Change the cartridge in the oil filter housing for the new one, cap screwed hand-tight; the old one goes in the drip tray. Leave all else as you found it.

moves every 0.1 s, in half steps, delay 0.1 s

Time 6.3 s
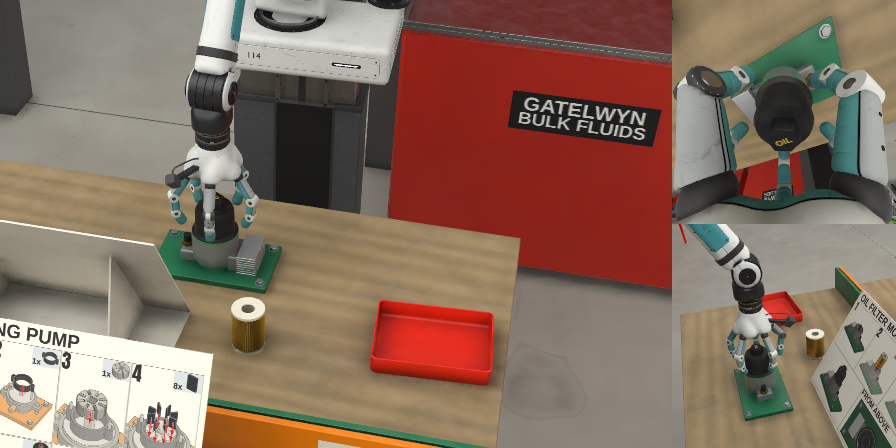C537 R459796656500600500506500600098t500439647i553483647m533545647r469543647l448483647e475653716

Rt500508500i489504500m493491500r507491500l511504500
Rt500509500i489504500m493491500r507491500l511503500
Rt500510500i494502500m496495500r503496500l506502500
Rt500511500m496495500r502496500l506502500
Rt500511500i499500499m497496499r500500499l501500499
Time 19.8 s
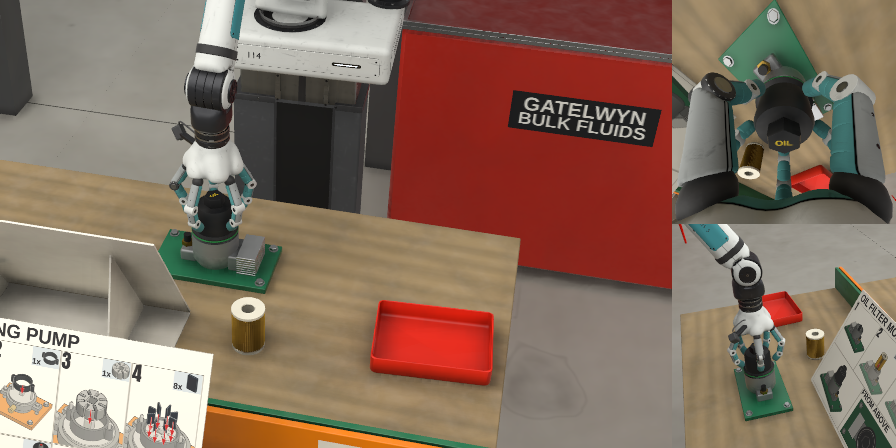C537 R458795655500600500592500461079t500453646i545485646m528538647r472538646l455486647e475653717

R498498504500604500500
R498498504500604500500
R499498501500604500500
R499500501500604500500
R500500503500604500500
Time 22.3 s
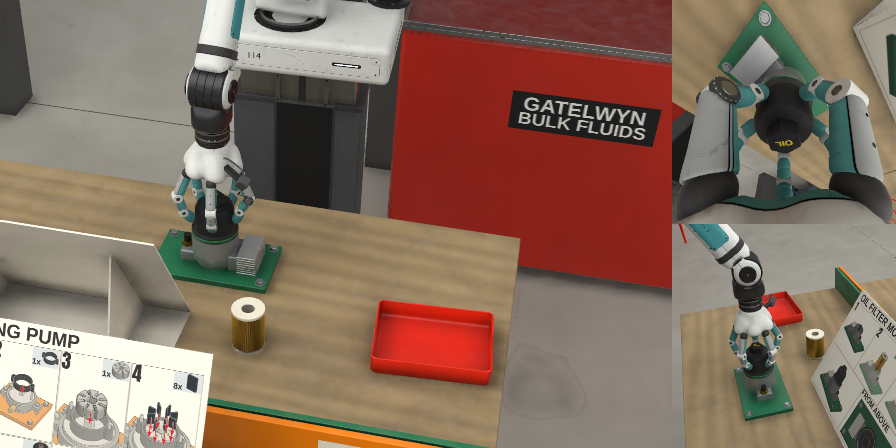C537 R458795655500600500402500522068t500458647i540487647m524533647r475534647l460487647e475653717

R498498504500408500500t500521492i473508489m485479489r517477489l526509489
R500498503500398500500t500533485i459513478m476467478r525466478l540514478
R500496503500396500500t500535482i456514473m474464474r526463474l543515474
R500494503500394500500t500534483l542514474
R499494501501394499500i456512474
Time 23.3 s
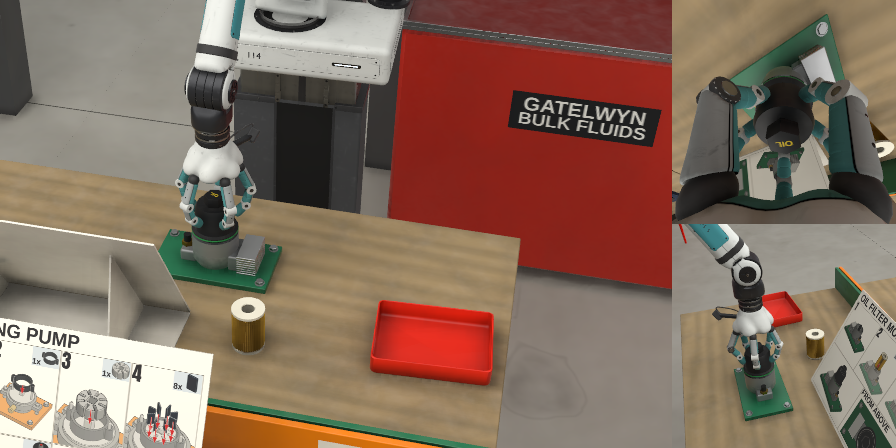C537 R458795655500600500500500400063t500461646i538489646m523532646r477532646l463488646e475653717

R497492503500394500500
R500492503500394500500
R500492503500396500500
R500492503500396500500
R498492504500396500500
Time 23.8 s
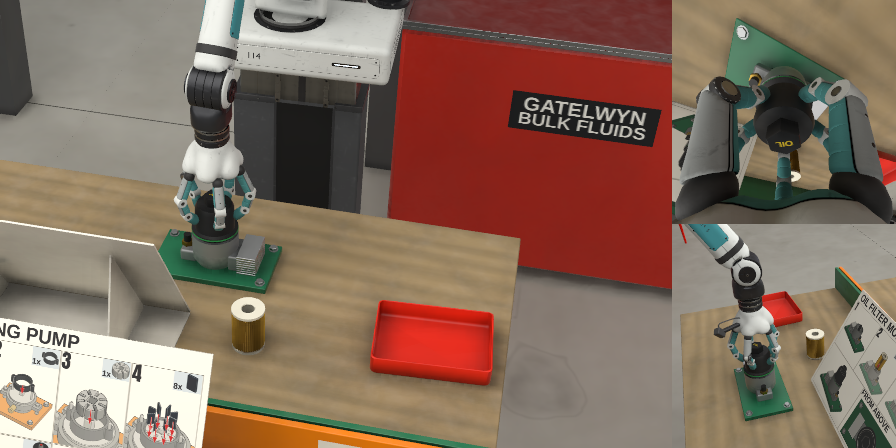C537 R458795655500600500588500452063t500461646i538489646m522532646r477532646l463488646e475653717

R498492504500396500500i456510474m476463475
R500492503501396501500
R500492503500394500500
R498492504500394500500
R497492503500396500500
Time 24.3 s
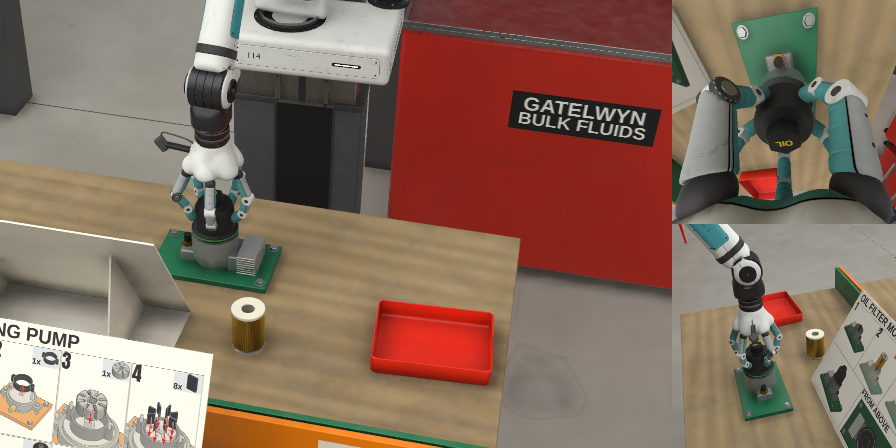C537 R459795655500600500589500546063t500460646i538488646m523532646r477532646l463488646e475653717

R497492503500394500500
R497492503500410500500
R498492504500450500500l542512475
hold
hold
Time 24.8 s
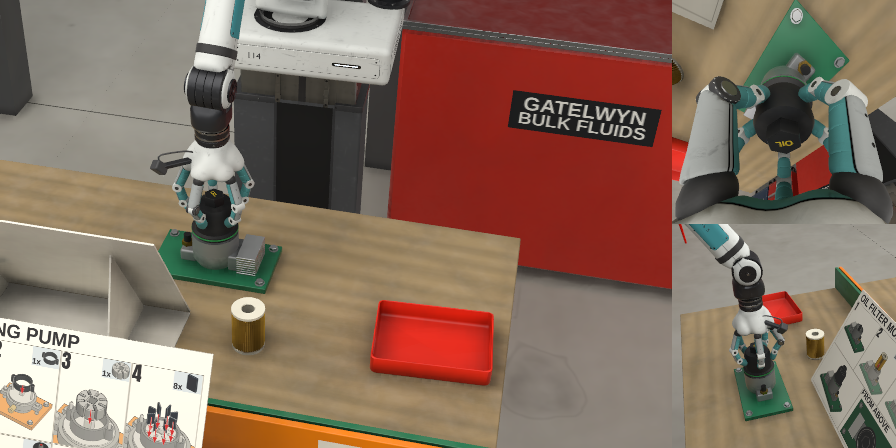C537 R459795655500600500546500589063t500460646i538488646m523532646r477531646l463488646e475653717

R500498503500500500500
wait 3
Rt500532484i458511475m477465476r524465476l541512476
R497494503500502500500t500516495i477505492m488481492r513481492l522507492
R497492503500504500500t500499500i499500500m500500501r500499500l501500500
R497492503500504500500i501500500m500501500r500501500l500499500
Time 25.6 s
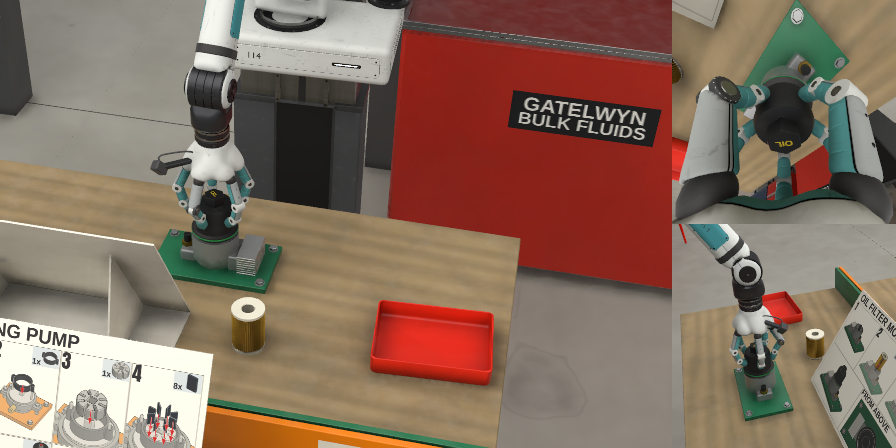C537 R459795655500600500546500589063t500460646i538488646m523532646r477532646l462488646e475653717

hold
R499496501499504501500t500500499m500500499r500500499l500500499
R499498501499506501500i500500499m501500499
R500498503500522500500t500496500i504498500m503503500r497503500l496499500
R499500501500542500500t500495500i505498500m504505500r496504500l495498500
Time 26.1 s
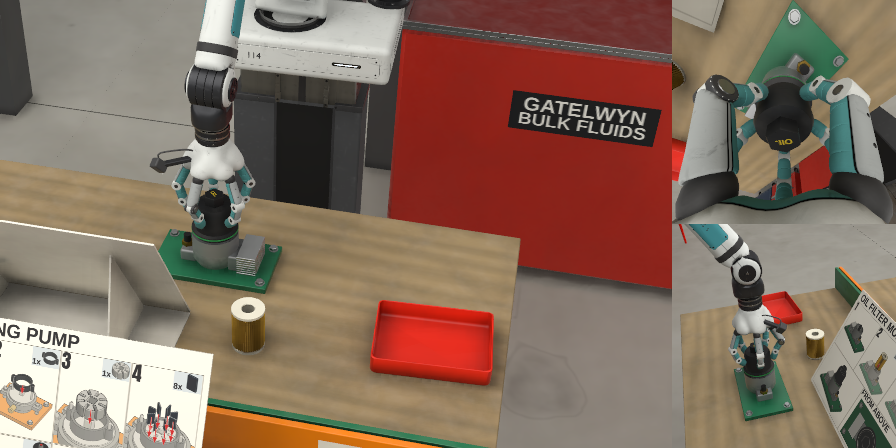C537 R458794655500600500549500587069t500457646i540488646m525534646r476534646l460487646e475652717

R499502501500570500500t500495501m503504501
R500502503500592500500t500499500r499502500
R500500503500602500500
R500498503500604500500
R499498501500604500500t500500501
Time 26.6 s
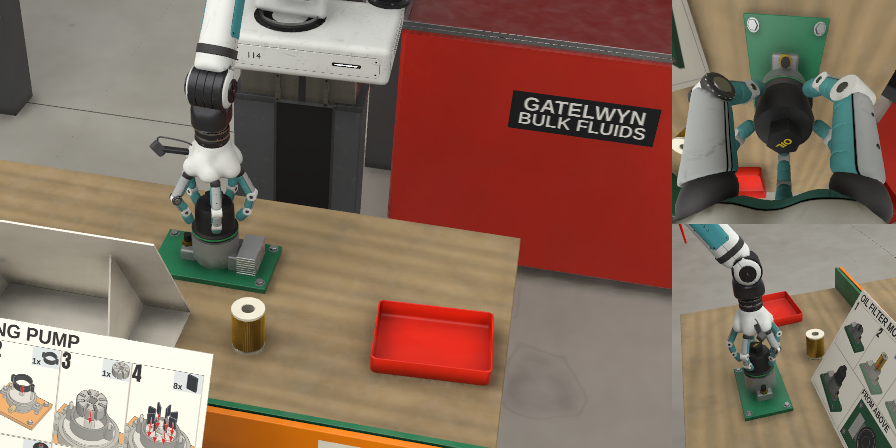C537 R458795655500600500593500537079t500453646i545486646m528538647r472538646l455485646e475653717

R497498503500604500500
R498498504500604500500
R500498503500604500500
R499498501500604500500
R499498501500604500500
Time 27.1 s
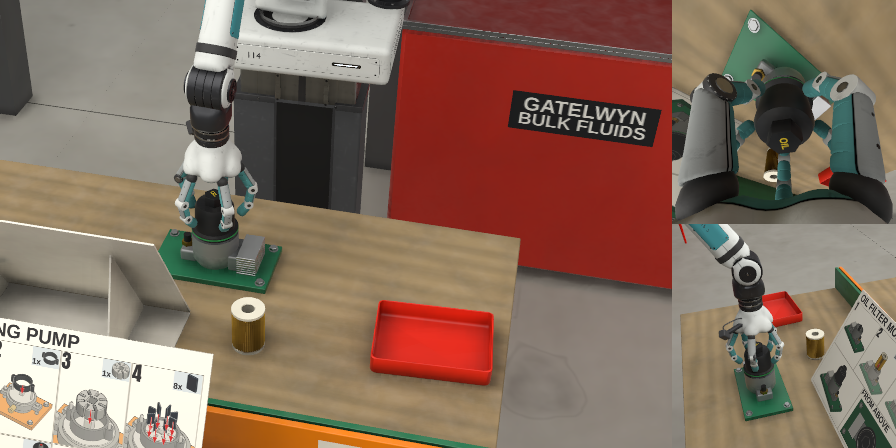C537 R458795655500600500583500444079t500453647i545486646m528539647r473538646l455485646e475653717

R500498503500604500500
R500498503500604500500
R500500503500604500500
R499500501500604500500
R499498501500604500500
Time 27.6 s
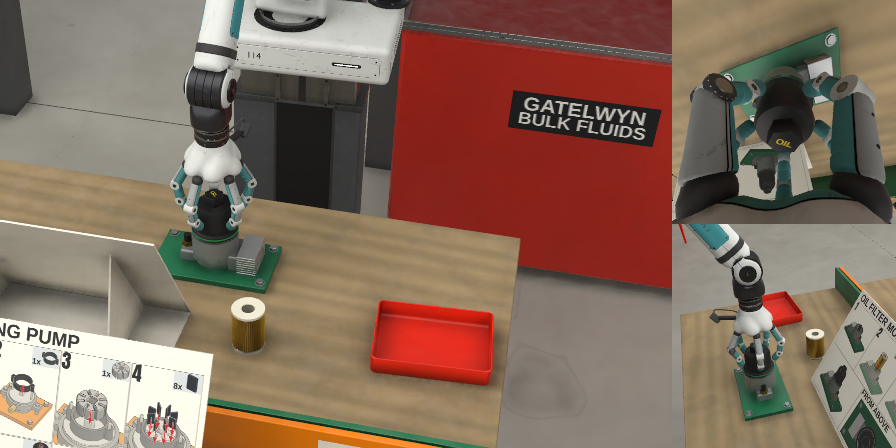C537 R458795655500600500491501400079t500453647i545486646m528539647r473538646l455485646e475653717

R499498501500606500500
R500498503499606501500
R500498503499604501500
R500498503500604500500
R499498501500604500500
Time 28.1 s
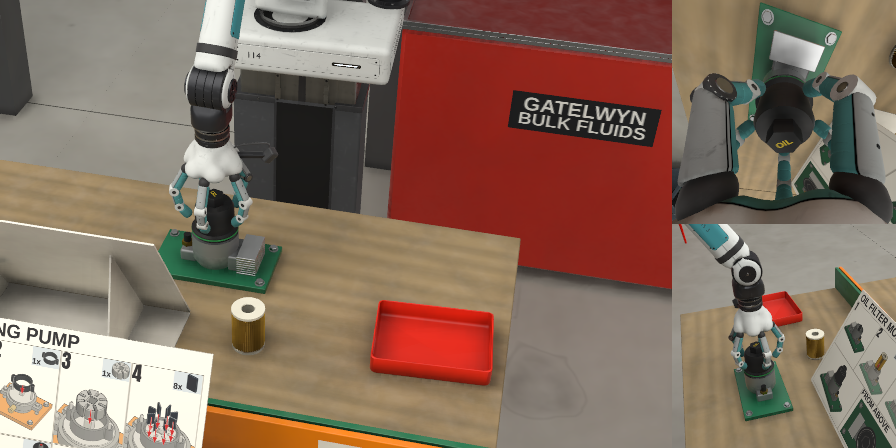C537 R458795655500600500412500452079t500453647i545486646m528539647r473538646l455485646e475653717

R497498503500604500500
R500498503500606500500
R500498503500590500500
R499498501500550500500
hold
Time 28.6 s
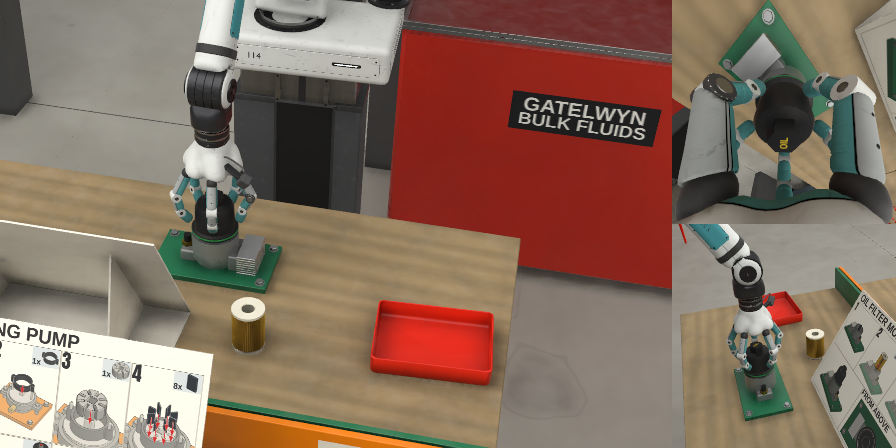C537 R458795655500600501407500538079t500453647i545486646m528539647r473538646l455485646e475653717

hold
R500498503497496500500t500502500m499499500
Rt500505500i496501501m497496500r502497501l504501501
R500498503500496500500t500506500i493502501m497496500r504494501l507503501
R499500501500492500500t500506499i491503500m497496499r503495500l509503500
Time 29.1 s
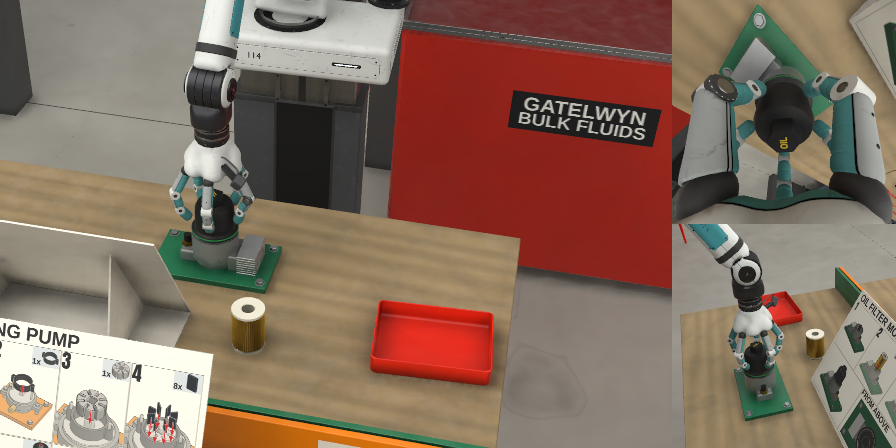C537 R458795655500600500408500539074t500456647i543486647m527536647r473537647l456486647e475653717

R499500501500476500500t500506500i495501500m497495500r503495500l505502500
R498498504500458500500t500501500i499500500m497496500r501499500l501500500
R498498504500432500500t500506498i491502497m495494498r506493497l509503497
R497498503500408500500t500519493i473508489m485480490r516478490l526509489
R499498501500398500500t500530486i460512478m477468479r524467479l539513478
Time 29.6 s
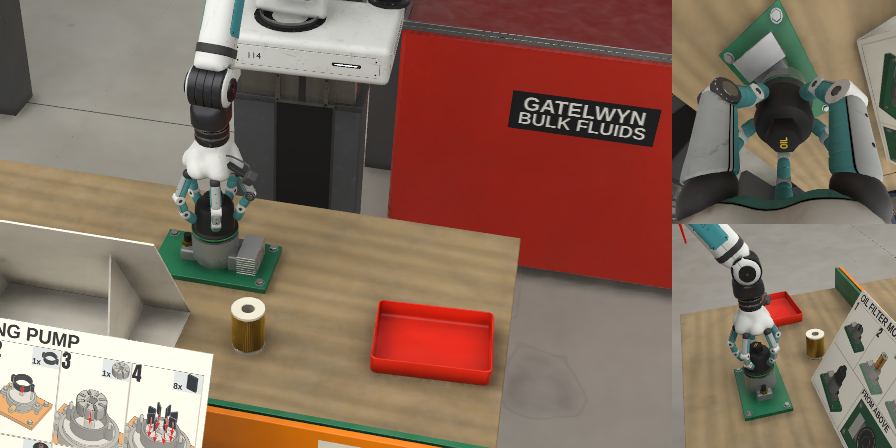C537 R458795655500600500400500499066t500459647i539488647m524533647r476533646l462487647e475653717

R499496501500396500500t500532485i458513476m475467477r525466477l541514476
R499494501500394500500t500531485m476467478l540514477
R499494501500394500500t500530486i460512477r525467478
R499494501500396500500m476468479l539513478
R499494501500396500500
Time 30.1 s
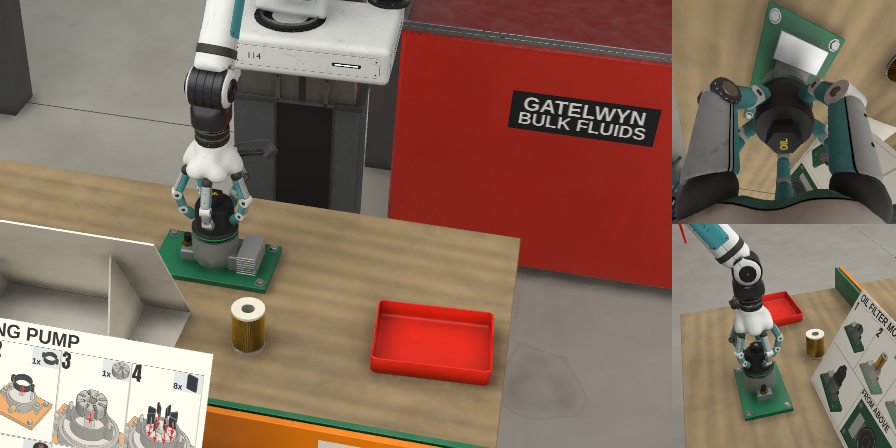C537 R459795655500600500445500416063t500461646i538488646m524532646r476532646l463488646e475653717

R499494501500396500500
R499492501500396500500
R499492501500396500500
R499492501500394500500
R499492501500394500500
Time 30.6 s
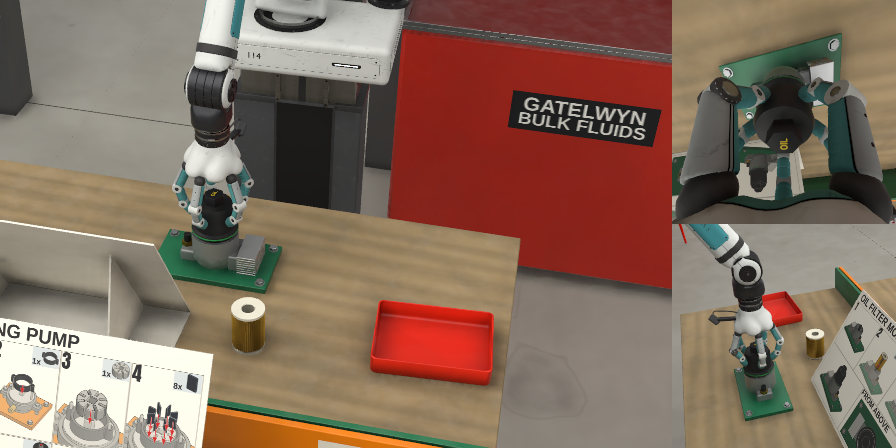C537 R458795655500600500538500407063t500461646i538489646m524532646r476532646l463488646e475653717

R499492501500396500500
R500492503500396500500
R500492503500396500500
R500492503500396500500
R500492503500396500500
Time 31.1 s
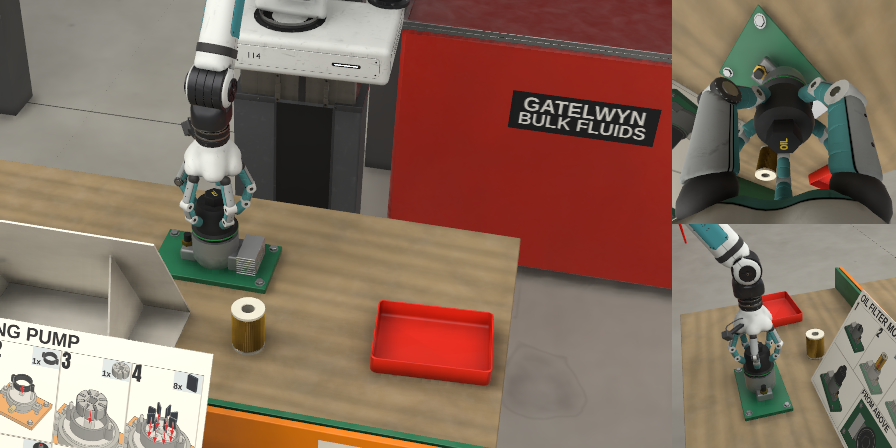C537 R458794655500600500598500480063t500461646i538489646m524532646r476532646l463487646e475652717

R500492503500394500500
R500492503500394500500
R498492504500396500500
R498494504500394500500
R500498503500410500500
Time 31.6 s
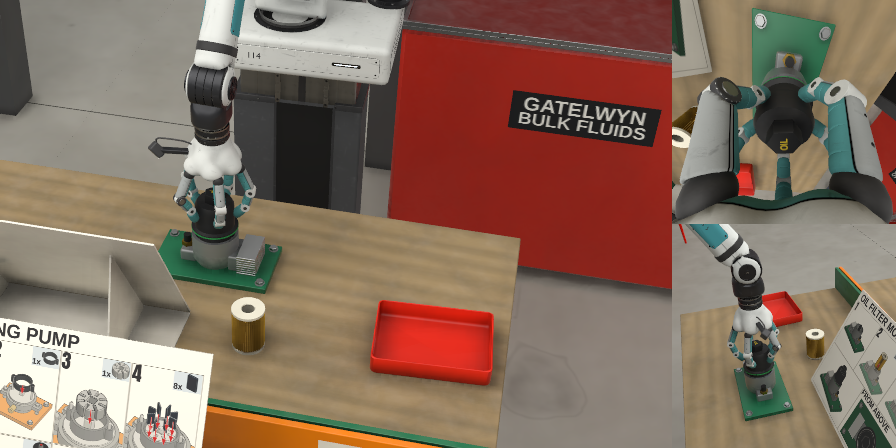C537 R458793655500600500578500563063t500461646i537489646m524532646r476532646l463488646e475652718

R499498501500450500500
hold
hold
hold
R500480503
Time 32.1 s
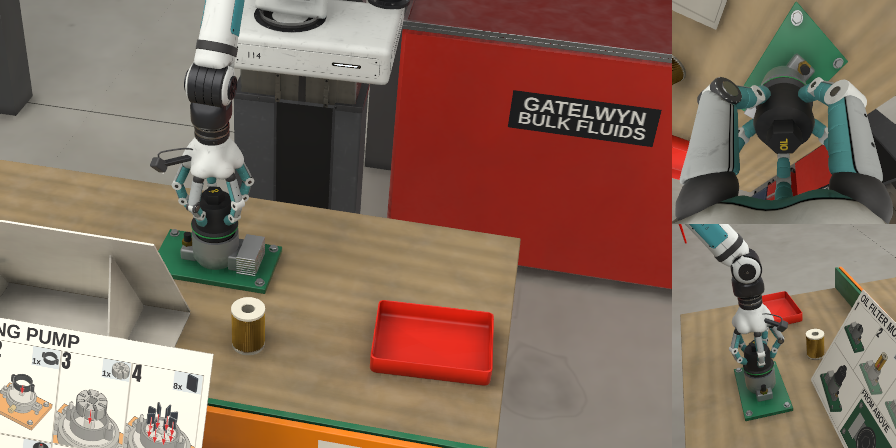C537 R458793655500600500546500589063t500461646i537489646m524532646r476532646l463488646e475652718

R500460503
R500444503
R500438503
R503434500t500529486i460511478r526468478
R511434501500496500500
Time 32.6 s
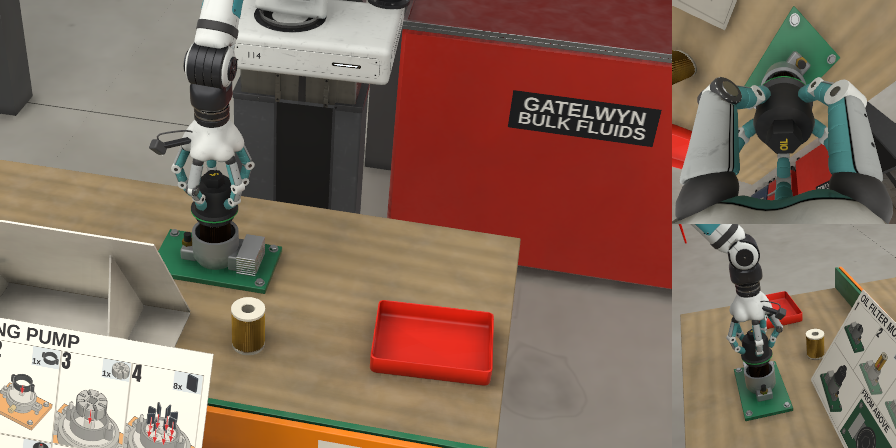C537 R459783655500600500546500589063t500461646i537489646m524532646r476532646l463488646e477648725

R534446499500490500500
R558464496501484499500t500530486i459512477m475467478l540512478
R585488493501478499500r526466477
R604504493500474500500
R612514493500472500500
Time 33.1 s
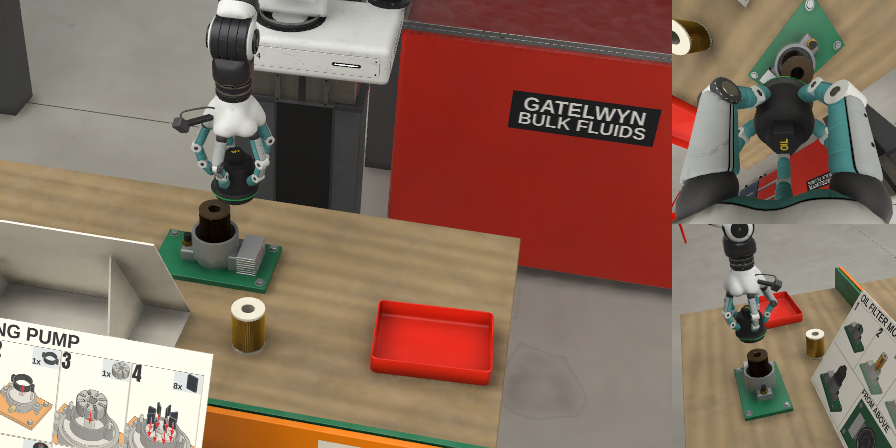C537 R474772654500600500533500594063t500461646i537488646m524532646r476532646l463488646e485644731

R611522492499472499500
R598540492499474499500
R582560496500478497500
R557584497500484497500
R534600499499490499500
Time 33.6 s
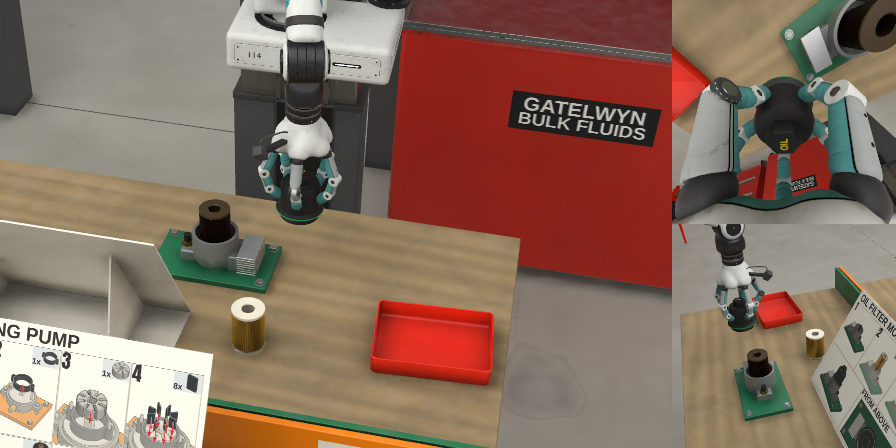C537 R500784651500600500510500599063t500461646i537488646m524532646r476532646l463488646e493650720

R514604501
R501598501i460512477m475468478r526467478l539512478
R497578503
R496554504
R497532503
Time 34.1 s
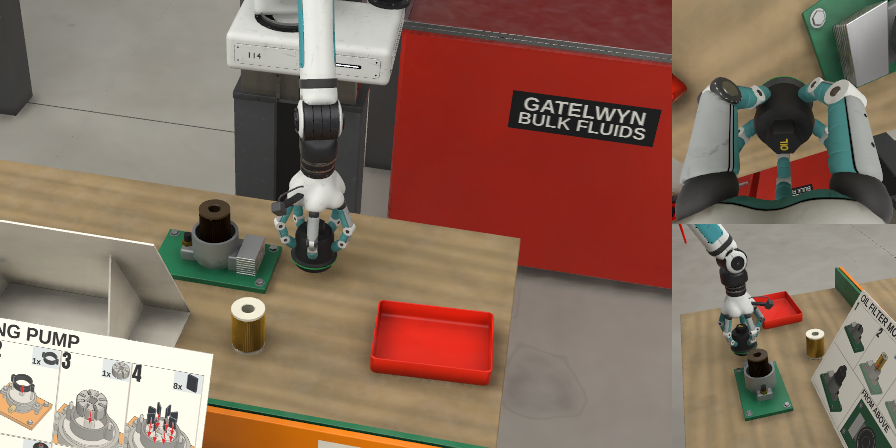C537 R504807651500600500508500600063t500461646i537489646m524532646r476532646l463488646e496660707

R497520503
R499510501
hold
hold
R499502501t500516495i477507492m486482492r514481492l522507492
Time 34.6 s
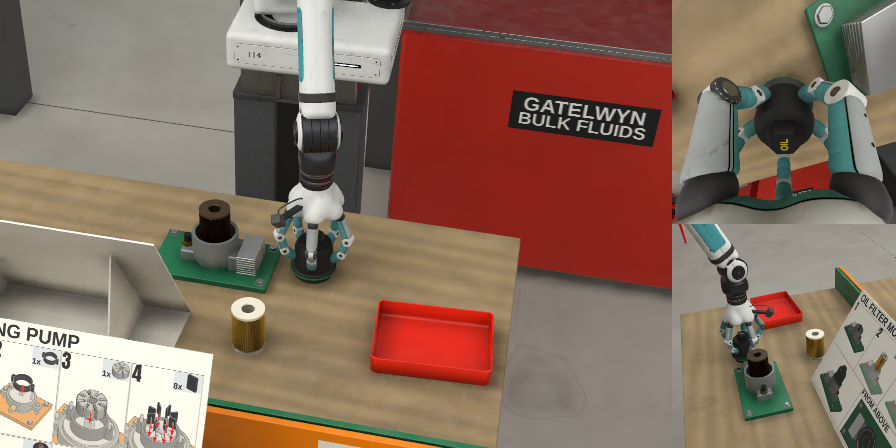C537 R503812651500600500508500600064t500461646i538489646m524533646r476532646l463488646e496663704

R499500501t500499500i499500500m500499500r500499500l501500500
Ri501500500m500500501r500500501l499500500
Rm500500499r500500499
Rt500500499m500500499r500500499
R497498503t500499500i500499500l500499500
R497480503t500495500i504498500m502503500r498503500l496498500
R499458501t500490500i509496500m505507500r495507500l491497500
R499432501t500488501i511496500m506509501r493509501l488496500
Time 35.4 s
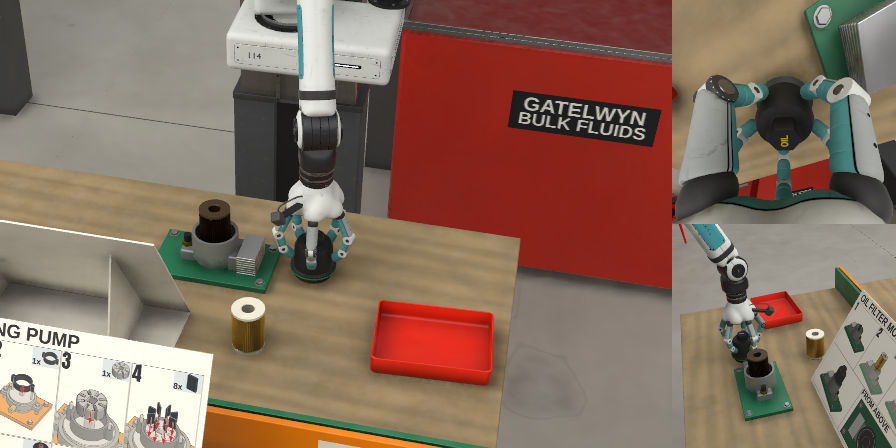C537 R503810651500600500508500600073t500456646i542487646m527536646r474536646l459486646e496662705

R498412504t500489500i511496500m507510500r493510500l488496500
R494402505t500490500i510496500m506509500r494509500l489497500
R487404504501504501500t500492500i508497500m505507500r495507500l492498500
R466424504503510500500
R440448505501514499500i503499500l497499500
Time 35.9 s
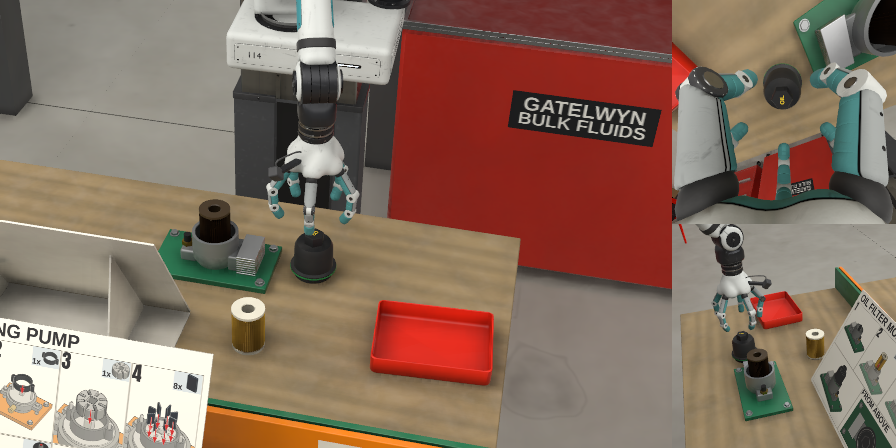C537 R500785651500600500511500599106t500439646i557481647m536549646r464549647l442482646e493649722

R413474508500520500500
R396490513500526500500
R387498512500528500500
R387498512501528501500
R397500512501526501500
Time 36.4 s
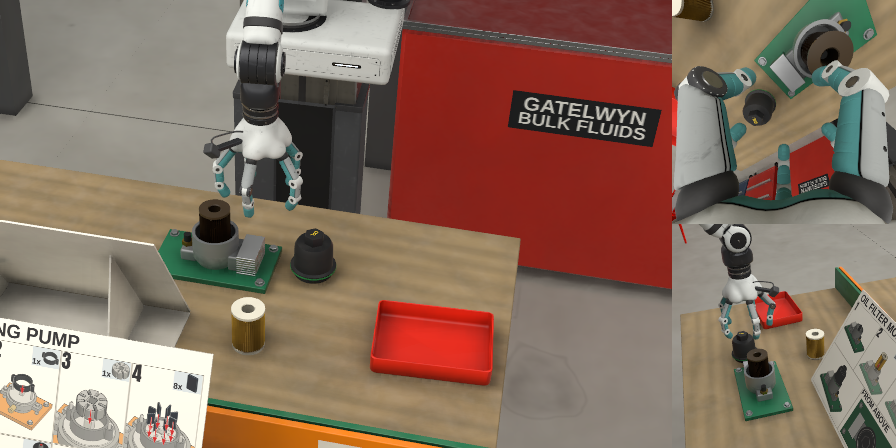C537 R473782654501600500534500594107t500439646i559481647m536550646r464550647l441481646e483647725

R410504511499522501500
R434512508499516501500
R460514506501510501500
R481510503
hold
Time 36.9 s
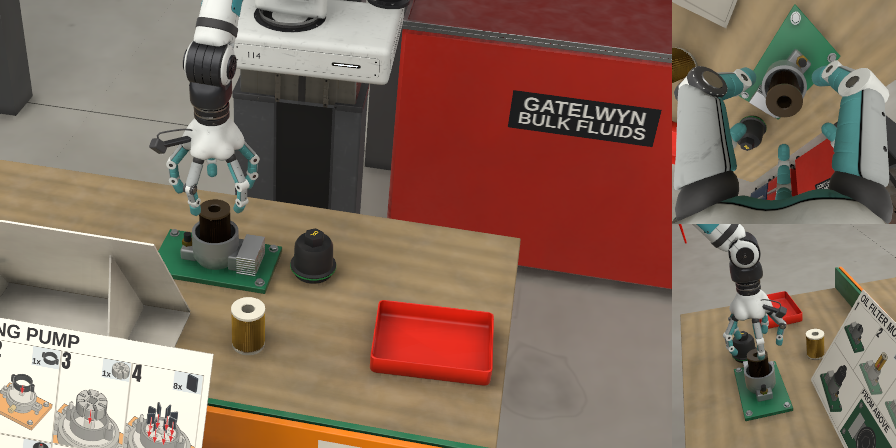C537 R458784655500600500546499589107t500439646i559481647m536550646r464550647l441481646e477648724

hold
hold
hold
R501514501t500502500i498501500m499498500r501499500l502500500
R501530501t500506500i495502500m497496500r503496500l505502500
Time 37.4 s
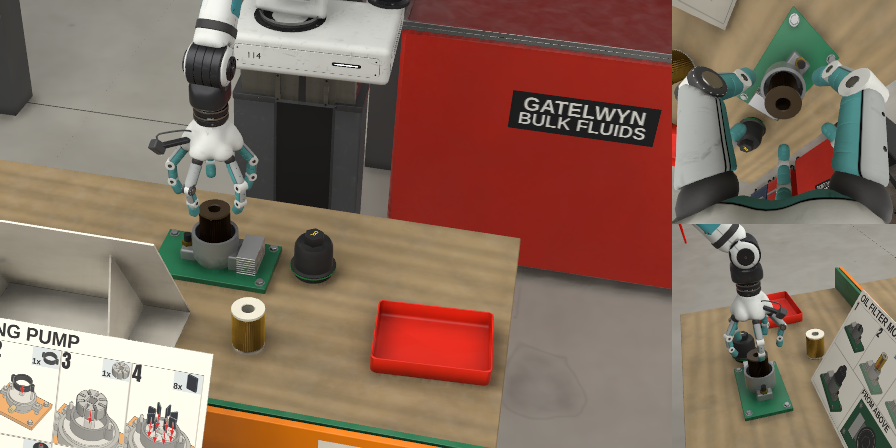C537 R458785655500600500546500589107t500439646i559481647m536550646r464550647l441481646e477648724

R499546501t500509500i492503500m495493500r505493500l508503500
R499550501t500510500i490503500m494491500r506491500l510503500
R500544503t500511500i489503500m493491500r507491500l511503500
R500530503t500511500i489503500m493491500r507491500l511503500
R498514504t500511500i489504500m493491500r507491500l511504500
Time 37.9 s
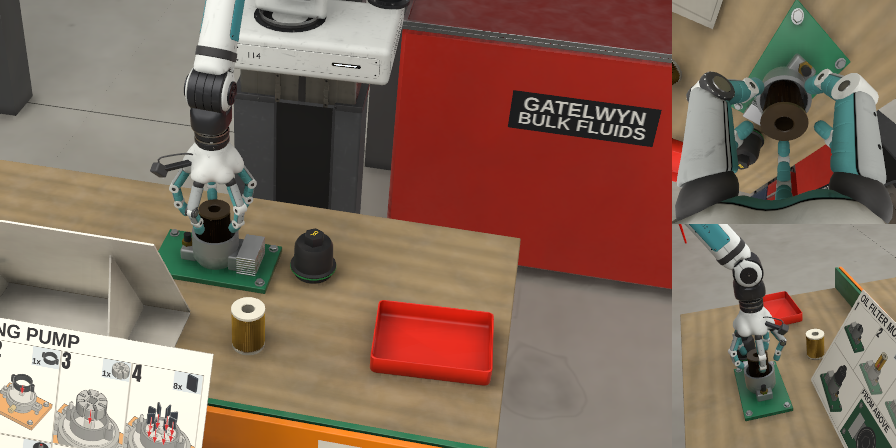C537 R459797655500600501546499589078t500454647i545485647m528538647r472538647l455485647e475654715

Rt500511500i489504500m493490500r507490500l511504500
Rt500511500i489504500m493490500r507490500l511504500
Rt500501500i498501500m499499500r501498500l502501500
Rt500509496i487504495m492489495r508489495l513504495
Rt500520491i473509486m483477486r517477486l527509486
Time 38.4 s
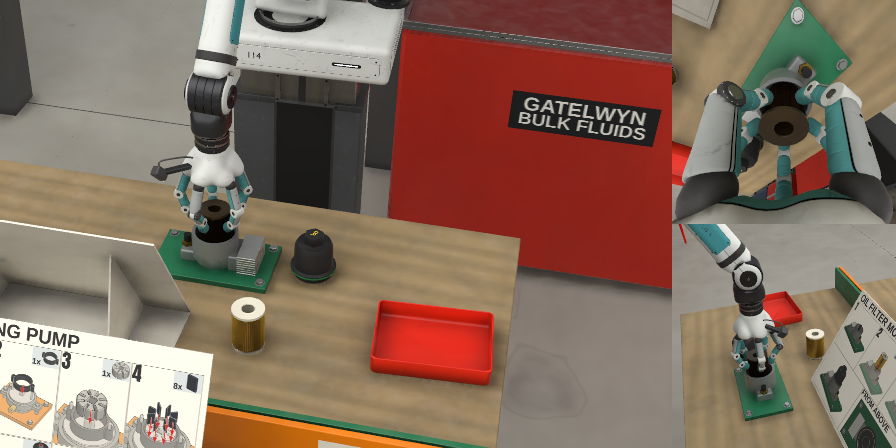C537 R458798655500600500546500589055t500465647i534489647m521529646r479529647l466489646e474654715

Rt500531483i460513474m475466474r525466473l540513474
Rt500531483i460513473m475466473r525465472l540513473
R500494503
R500476503i461513473m476466473
R500456503l539514473
R500442503
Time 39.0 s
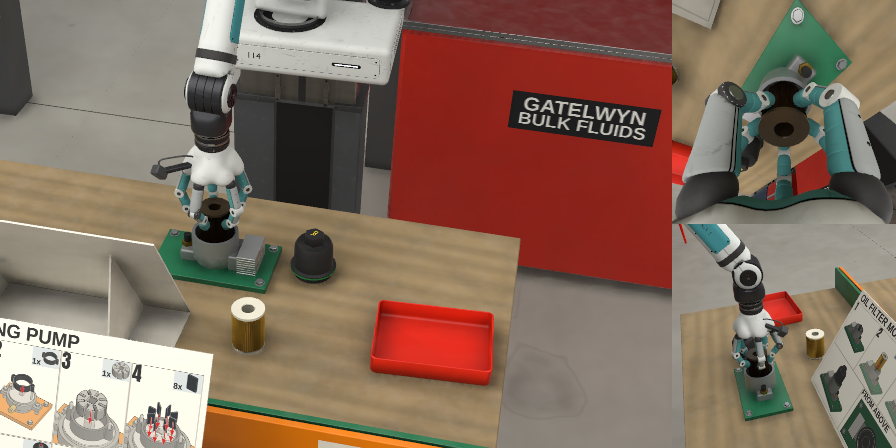C537 R458795655500600500546500589048t500469645i530490645m518526645r481526645l469490645e475652718

R501434501
R510428496500498500500
R523428487500494500500
R550450471500486500500
R577478457500478500500
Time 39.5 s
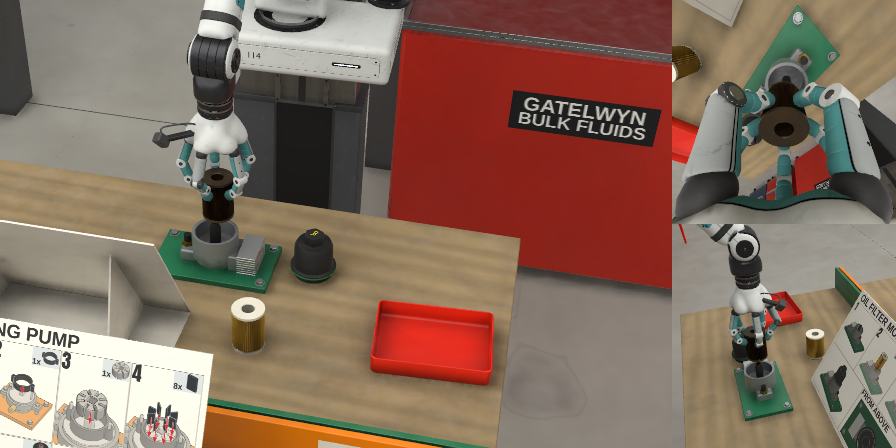C537 R462777653500600500543500590048t500469645i530490645m518526645r481526645l469490645e480646727

R598498447500474500500
R606504442500474500500
R609504439500474497500
R609504439500474497500
R609504439499476499500i461514473m477465473r524465472
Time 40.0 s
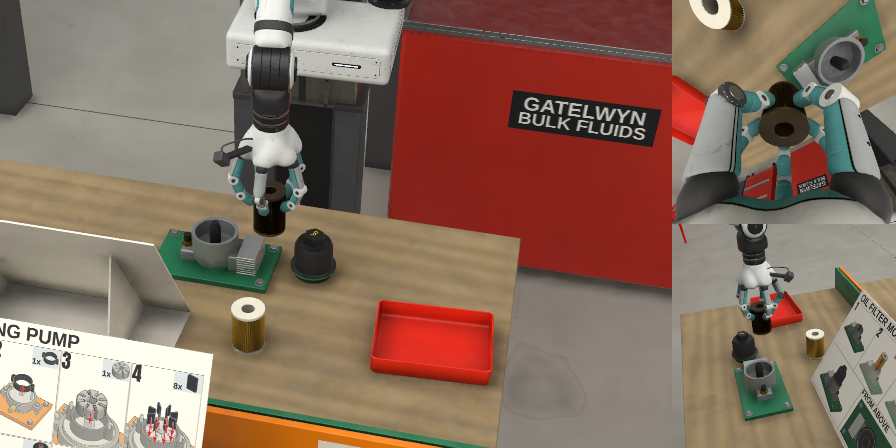C537 R489777637500600501520500598048t500469645i530490645m518526645r481526645l469490645e490652716

R611506441499478499500
R611506441499478499500
R609504439499480499500
R608504441499482499500
R608506441499482499500
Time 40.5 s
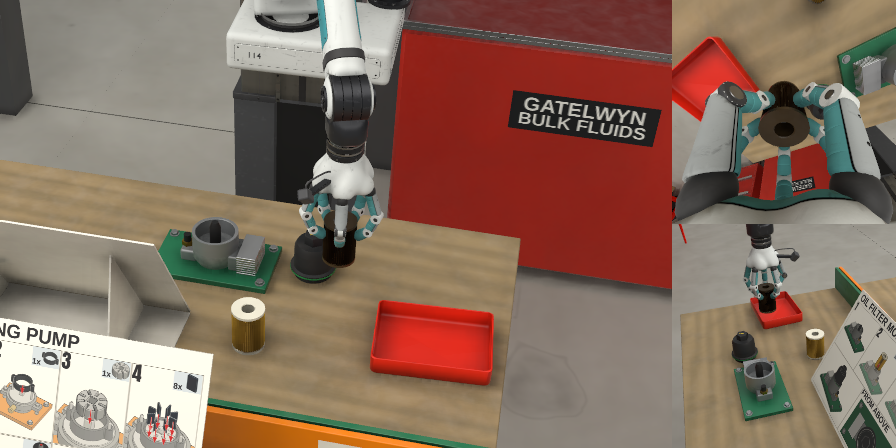C537 R520779620499600501500499600048t500469645i530490645m519526645r481526645l469490645e503664703

R608508441499482499500
R606514442499484499500
R596532448499488499500i461515473l539515474
R580556457499490499500
R554580470499494499500
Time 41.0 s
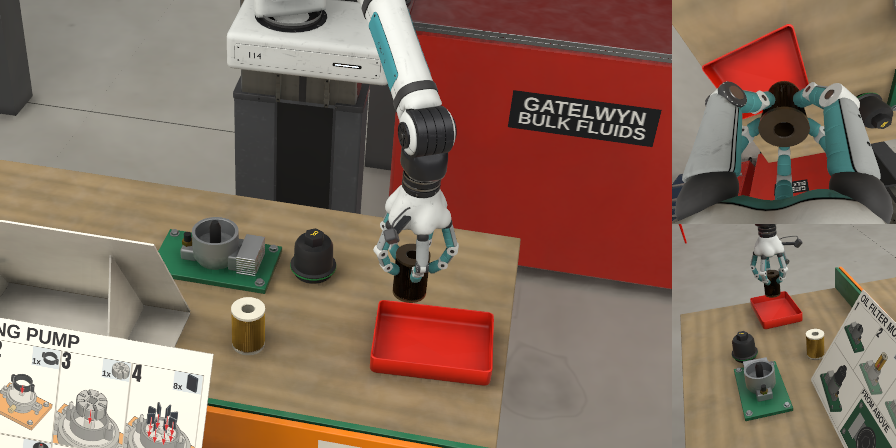C537 R546784605499600501487499599048t500469645i530490645m519526645r481526645l469490645e514681693

R531594483499496499500
R512584495
R500564500
R496540501r523464472
R496526504
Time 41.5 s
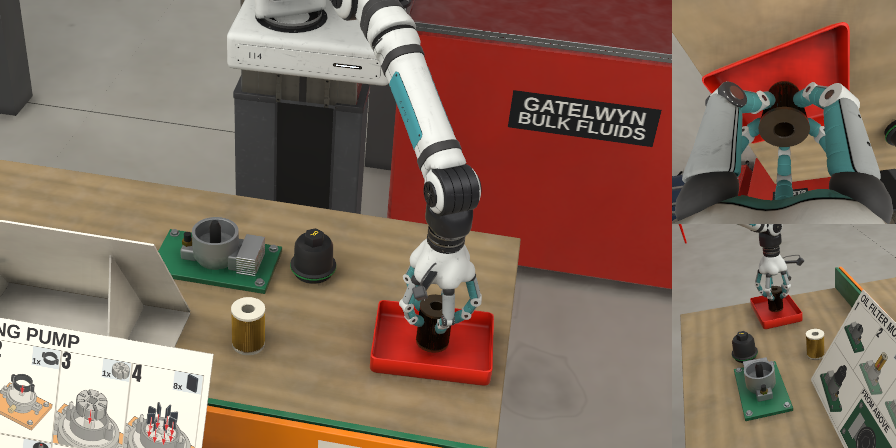C537 R554807600499600501483499599048t500469645i530490645m519526645r481527645l469490645e520701686

R497510503
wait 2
R497502503t500516492i478509489m487480489r513479489l522508489
R497500503t500499500i499500500m500499500r500499500l501500500
Ri500500501m500500501r500500501l500500501
R497500503i500500499m500500499r500500499l500500499
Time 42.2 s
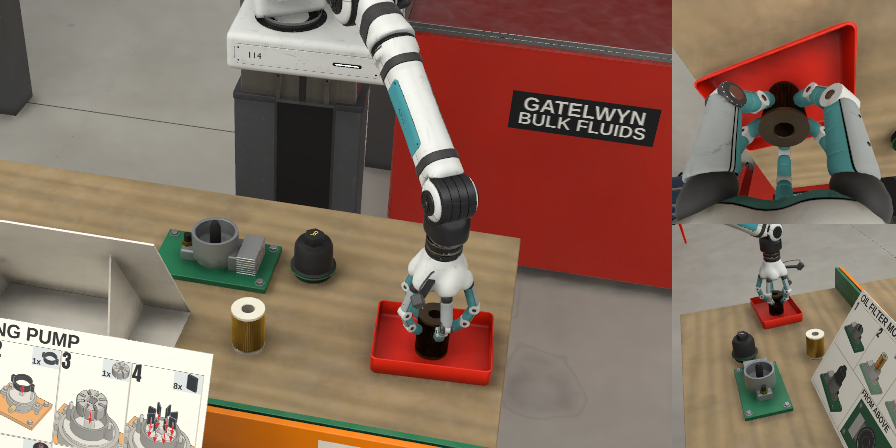C537 R554808600500600500483500599052t500467645i532490646m520528646r480528646l467490646e520702686

Rt500500499i500500499m500500499r500500499l500500499
R498496504t500499499i500500499
R498478504t500495500i504499500m502503500r498503500l496499500
R496454504t500489501i510497501m506507501r494507501l491497501
R491426502t500487502i513496501m508511501r492510501l487496501
R481416503500502500500t500487501i513496501m508511501r492510501l487496501
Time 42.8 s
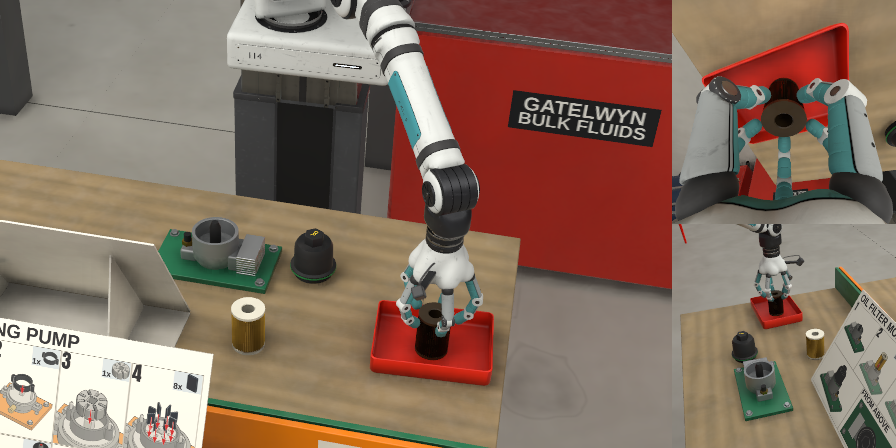C537 R554800600500600500483500599070t500457646i541487646m525535646r475535646l459487646e519696687

R457430503500508500500t500489501i511496501m507510501r493510501l488496501
R428456503500512500500t500489500i511496500m507509500r493509500l489496500
R399480502500516500500t500489500i511496500m507509500r493509500l489496500
R384494502500518500500t500490500i510497500m506508500r494508500l491497500
R377500503500520500500l494498500
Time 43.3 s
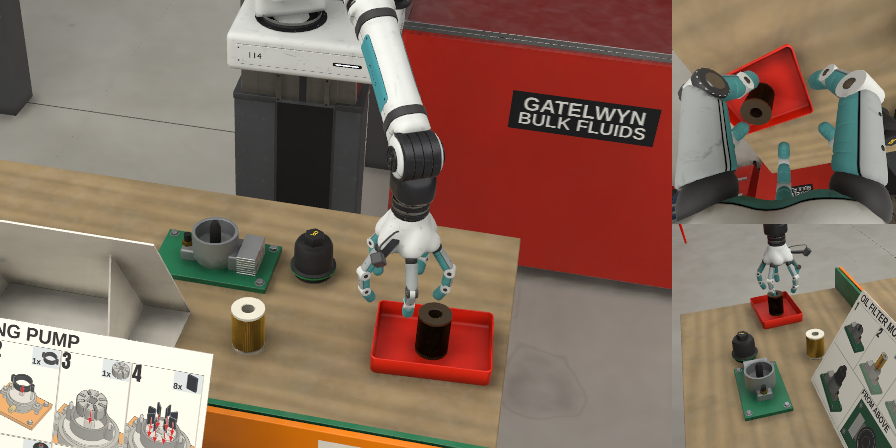C537 R533790600500600500495500600105t500439647i557481647m535549647r465549647l442481647e508683690

R375500505500520500500
R375502505500520500500
R377502503501520501500
R375500502501522501500
R377502503500522500500
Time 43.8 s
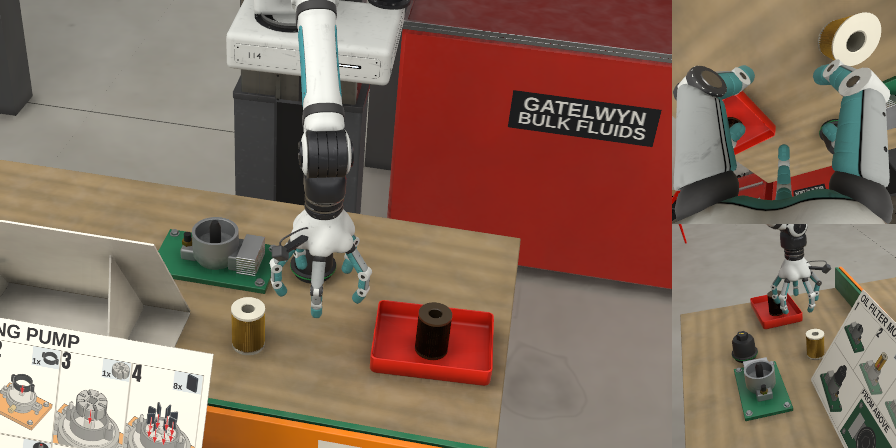C537 R500791601500600500514500599111t500436647i560480647m537551647r463551647l440480647e493678690

R384504502499520501500
R398506503499518501500
R428512503500512500500
R455516503501508501500
R479512503
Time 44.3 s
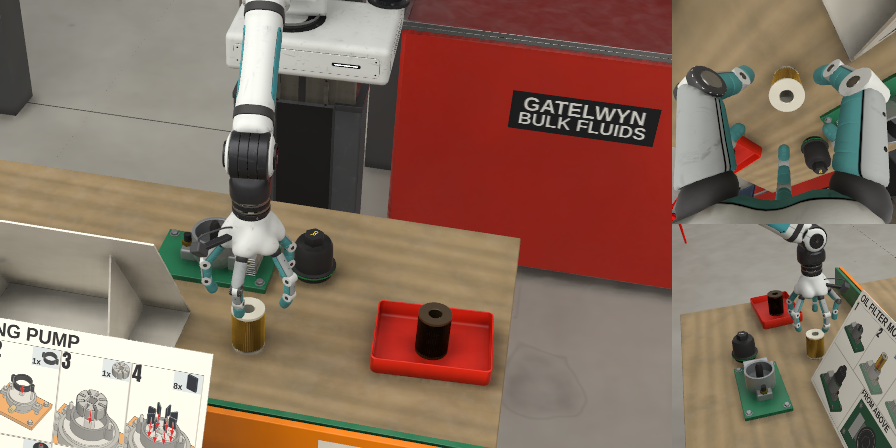C537 R477794602500600500528500596111t500436647i560480647m537551647r463551647l440480647e483680690

hold
hold
hold
hold
R499514501t500502500i499500500m499499500r500499500l502501500
R501532501t500506500i495501500m497496500r503497500l505502500
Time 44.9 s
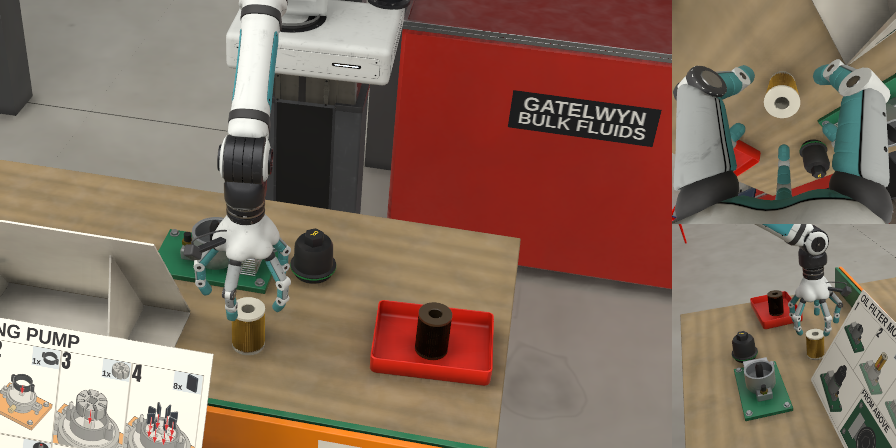C537 R476795602500600500528500596111t500436647i560480647m537551647r463551647l440480647e482680689

R501550501t500509500i492503500m495493500r505494500l508503500
R501556501t500510500i490503500m494491500r506492500l510503500
R499548501t500511500i489504500m493491500r506491500l511503500
R499534501t500511500i489504500m493491500r507491500l511503500
R498516504t500511500i489504500m493491500r507490500l511504500
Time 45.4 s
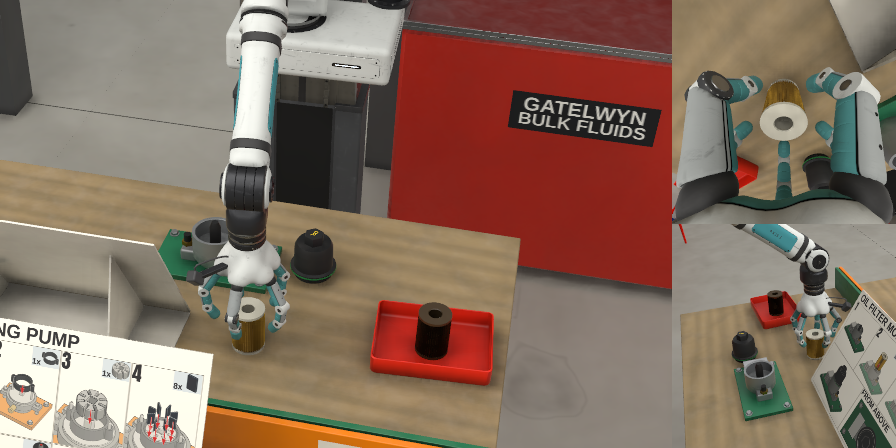C537 R476808601500600501528500596082t500452647i547485647m529540647r471541647l454485647e482688685

Rt500511500i489504500m493490500r507490500l511504500
Rt500511500i489503500m493490500r507490500l511504500
Rt500511500i489503500m493490500r507491500l511504500
R499498501t500506500i495502500m497495500r504495500l505501500
Rt500502500i495502500r503495500
